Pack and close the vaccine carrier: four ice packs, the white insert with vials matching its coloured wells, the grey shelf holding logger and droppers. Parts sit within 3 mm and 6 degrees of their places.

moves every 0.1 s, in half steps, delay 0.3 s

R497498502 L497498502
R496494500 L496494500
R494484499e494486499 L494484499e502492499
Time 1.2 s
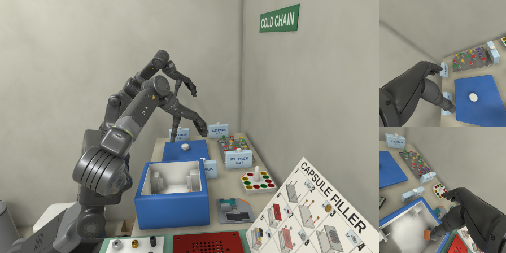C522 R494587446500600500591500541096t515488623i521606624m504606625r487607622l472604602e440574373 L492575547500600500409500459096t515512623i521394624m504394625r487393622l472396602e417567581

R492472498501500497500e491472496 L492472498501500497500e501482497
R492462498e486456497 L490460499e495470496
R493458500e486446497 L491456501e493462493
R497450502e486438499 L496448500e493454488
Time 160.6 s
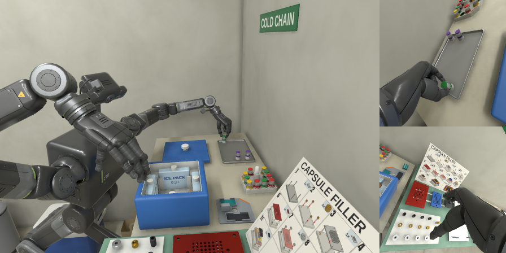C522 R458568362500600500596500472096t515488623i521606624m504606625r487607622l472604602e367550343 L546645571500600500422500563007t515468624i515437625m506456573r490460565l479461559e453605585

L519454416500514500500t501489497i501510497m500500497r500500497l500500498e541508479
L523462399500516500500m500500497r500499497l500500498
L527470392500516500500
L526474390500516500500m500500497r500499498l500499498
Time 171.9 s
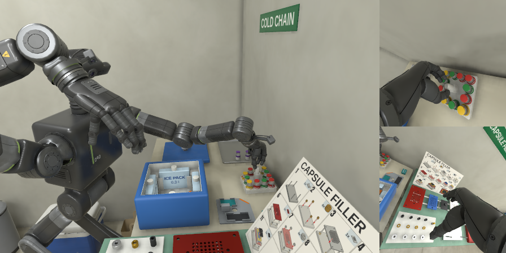C522 R458551361500600500596500472096t515488623i521606624m504606625r487607622l472604602e364528346 L566634465500600500432500427028t515474624i524432625m506432625r490460566l479461560e490607495

Lt500496500i500504500m500504500
Lt500496500i500504500m500504500
Lt500501500i500504500m500504500
Li500504500m500504500
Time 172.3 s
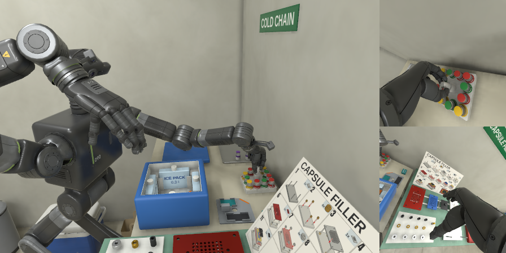C522 R459551361500600500596500472096t515488623i521606624m504606625r487607622l472604602e364528346 L566639465500600500432500427018t515469624i524437625m506437625r490460566l479461560e489610495

Li500499500m500505500
L498498501m500505500
Lt500495499i499502499m500501499
Lt501487497i499507499m500503498r500500497l500500498
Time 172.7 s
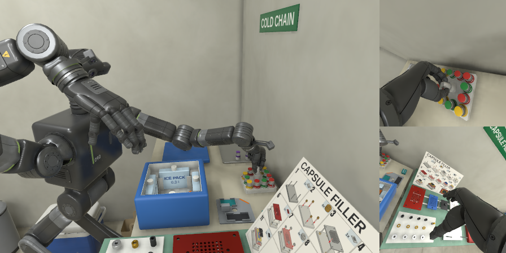C522 R459551362500600500596500472096t515488623i521606624m504606625r487607622l472604602e364528346 L566638465500600500432500427014t515470625i524441625m506441625r490460566l479461560e489610495

L498484501t501488497
L499460503i499505499m500504498r500500497l501500497e509478504
L493432500499508498500t501488496i499507497m500505497r500500497e512474512
L480410498499520498500t501486496i499508497m500507497r500500497l501499498e511478522
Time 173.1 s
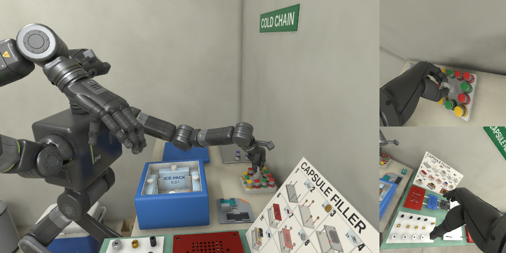C522 R459551361500600500596500472096t515488623i521606624m504606625r487607622l472604602e364528346 L566638465500600500432500427011t515468624i524441625m506443625r490460565l479461559e489610495

L468412494500530500500t501484495i498509497m500507497r500500497l500500498
L463430492500536500500t501482494i498509497m499508496r500500497l500500498
L461448491498538501500t501480493i498510496m499509495l500500498e505502535
L461458491498540501500r500499497l500499498e507496542
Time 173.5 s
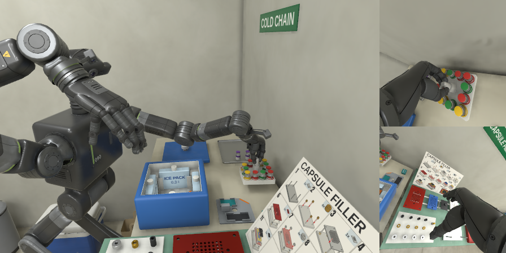C522 R459551362500600500596500472096t515488623i521606624m504606625r487607622l472604602e364528346 L564624464500600500425500434010t516467624i524442625m506443625r490460561l479460556e491606497

L461464491500540500500t502479493i498512496m500510496l500499498e505496539
L461468491500538500500l500499498e500500531
L461472491501538502500
L461472491501538502500r499499499l500499499
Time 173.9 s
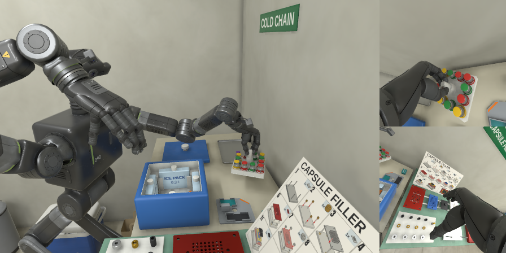C522 R459551361500600500596500472096t515488623i521606624m504606625r487607622l472604602e364528346 L556615462500600500410500457009t515467624i524442625m506443625r490459558l479460553e492606505

L461476491498538501500
L461476491498538501500
L460478492498538501500r500498499
L460480492500540500500e499500522
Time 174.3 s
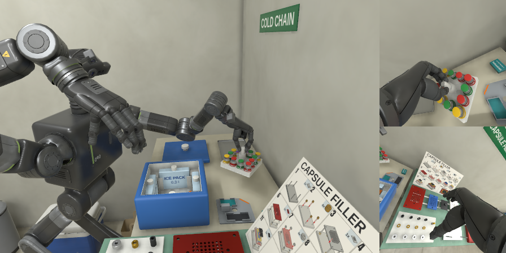C522 R459551362500600500596500472096t515488623i521606624m504606625r487607622l472604602e364528346 L548609459500600501401500484009t515466624i525442626m506443625r490459557l478459551e492607510

L461480491500540500500e502488534
L461480491500538500500e506476544
L461482491498538501500t503480492i496512495e505470546
L461484491498540501500e503472543
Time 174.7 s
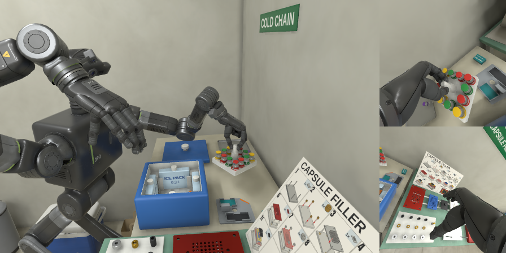C522 R459551361500600500596500472096t515488623i521606624m504606625r487607622l472604602e364528346 L540606457500600501401500513009t515466624i525442626m506443625r490457556l478458551e492608514

L461484491498538501500e500484531
L459484490500538500500
L460484489500538500500
L461486491498540501500
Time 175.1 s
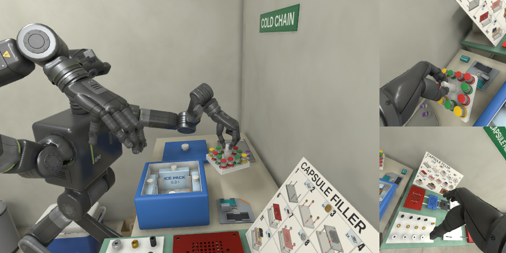C522 R459551362500600500596500472096t515488623i521606624m504606625r487607622l472604602e364528346 L532603454500600500408500540009t516467624i523442626m506444625r490457556l478458551e492603523

L461488491498540501500
L460488492500538500500
L460490492500538500500
L461490491500538500500
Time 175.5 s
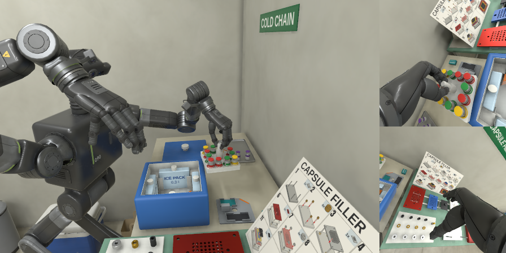C522 R459551362500600500596500472096t515488623i521606624m504606625r487607622l472604602e364528346 L524601452500600500424500564009t516467624i523442626m506444625r490457556l478458551e492603526

L461490491498538501500
L460490489499540503500
L460492489501540502500
L461492491500538500500
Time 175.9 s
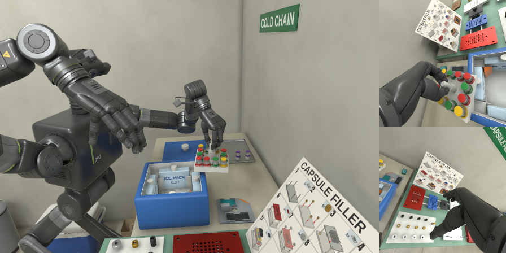C522 R459551362500600500596500472096t515488623i521606624m504606625r487607622l472604602e364528346 L516600450501600500444500583009t516467624i523442626m506444625r490457556l478458551e492603526

L461494491500538500500
L459494490500538500500
L460494489500538500500e502486503
L461494491500540500500t501480493i498514495m499508496e504482507
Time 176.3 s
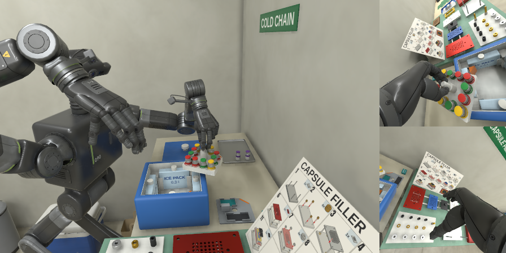C522 R459551362500600500596500472096t515488623i521606624m504606625r487607622l472604602e364528346 L508599447500600500470500595009t516467624i523442626m506444625r490457556l478458551e492604525

L463496492500540500500
L461498491498538501500
L461498491498538501500
L461500491500538500500
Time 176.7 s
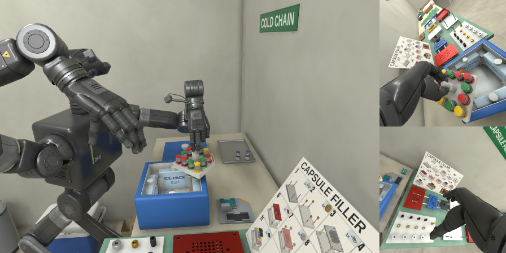C522 R459551362500600500596500472096t515488623i521606624m504606625r487607622l472604602e364528346 L500598445501600501499499600009t516467624i524442626m506444625r490457556l478458551e492602524

L460500489500538500500e503496482
L461502491501538502500e505486492
L460504492500538500500e503490489
L460506492500538500500e501502478
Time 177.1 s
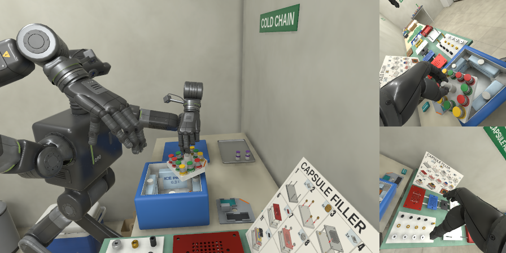C522 R459551362500600500596500472096t515488623i521606624m504606625r487607622l472604602e364528346 L492599442501600500526500596009t515467624i524443626m505444625r490457556l478458551e493603520

L459510490500540500500e499508472
L461518491500540500500e501500483
L467526492500534500500e501498494
L479534496501522502500e498510501
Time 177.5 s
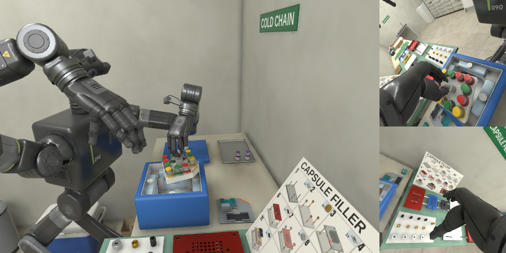C522 R459551362500600500596500472096t515488623i521606624m504606625r487607622l472604602e364528346 L484601440501600500552500585009t515467624i524443626m505444625r490457556l478458551e493602517

L488528500499512503500e497516502
L494514501
hold
hold
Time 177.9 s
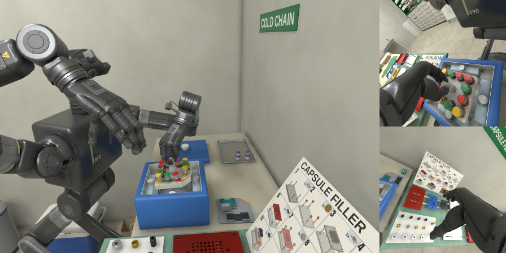C522 R458551361500600500596500472096t515488623i521606624m504606625r487607622l472604602e364528346 L478608438500600501569500572009t515467624i524443626m505444625r490457556l478458551e493603515

Lt503480493i497514494
hold
L500498504500498500500
L500500504499496503500
